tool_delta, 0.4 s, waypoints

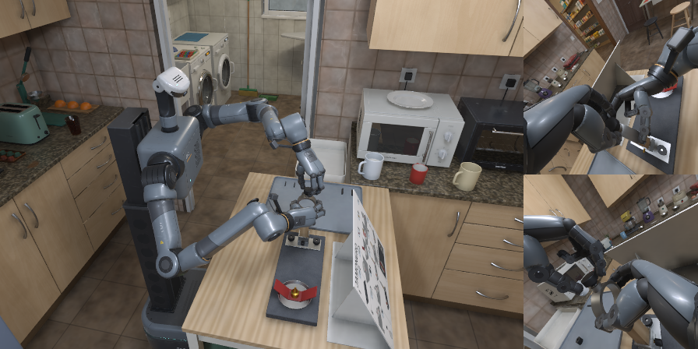R 155 786 963, 17 31 93, 98 0 -18, 61, tips 17 7 124, 27 85 125, 6 85 125, -14 43 57. L 154 724 969, -1 100 1, -62 -1 79, 28, tips 17 -25 123, 26 -70 125, 6 -69 124, -13 -41 64. Base. Camera 1005, 0 56 83, 100 0 0

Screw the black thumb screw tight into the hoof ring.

R499500499500500500485t503535494i499482498m500483497r500500500 L501496501500500401482t500497501i500504500m500503500r500500502 B500500500
